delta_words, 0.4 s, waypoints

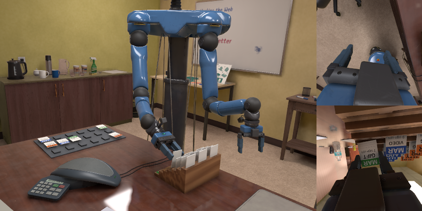R 91 477 998, 57 41 -72, 75 10 65, 53. L 471 511 1152, 5 99 -9, -99 4 -11, 94. Base. Camera 598, 1 25 97, 100 -3 0

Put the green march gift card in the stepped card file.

R down 18 away 1 tipaway 1 tipright 2 close 5 L right 0 B500500500
